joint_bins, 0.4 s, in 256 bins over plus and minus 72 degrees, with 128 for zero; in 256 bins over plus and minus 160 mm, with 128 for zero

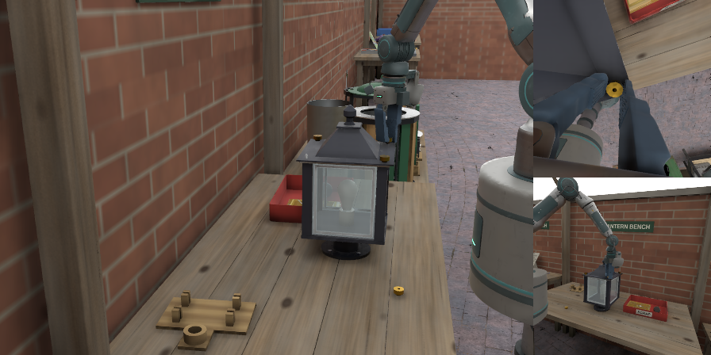R joints 44 35 106 1 39 163, 418 -373 306, 1 0 -100, -47 -88 -1, 24. Torso joints 327. Base. Camera 169 1271 684, 34 -90 -29, -94 -35 -1

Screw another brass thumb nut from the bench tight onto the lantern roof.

128 128 127 127 129 117 92 128 128 128 128
